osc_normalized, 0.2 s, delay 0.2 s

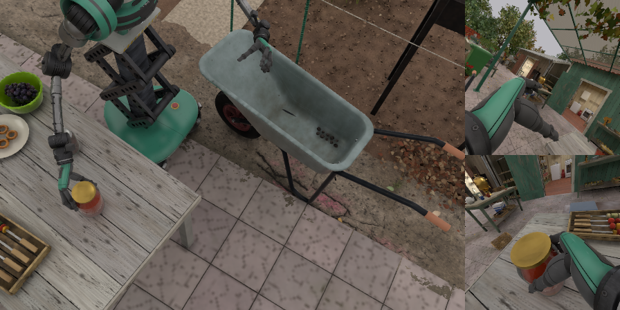R 279 -671 838, 76 3 -65, 4 -100 0, 95, tips 12 -7 124, 21 106 124, 3 100 126, -13 97 122, -28 97 106. L 553 63 1037, -12 -99 -9, -90 14 -42, 96, tips 15 12 123, 21 -106 124, 4 -106 125, -13 -107 122, -28 -104 102. Camera 987 -935 2331, -20 42 -89, 86 51 5

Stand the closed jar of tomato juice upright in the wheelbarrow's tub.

[0.027, 0.143, -0.004, -0.001, -0.003, 0.128, -0.67, 0.006, -0.001, 0.000, 0.000, 0.000, 0.000, 0.000, 0.000, 0.000, 0.000, 0.000, 0.000, 0.000, 0.000, 0.000, 0.000, 0.000, 0.000, 0.000, 0.000, 0.000, -1.00, 0.000, 0.000, 0.000, 0.000, 0.000, 0.000, 0.000, 0.000, 0.000, 0.000, 0.000, 0.000, 0.000, 0.000, 0.000]
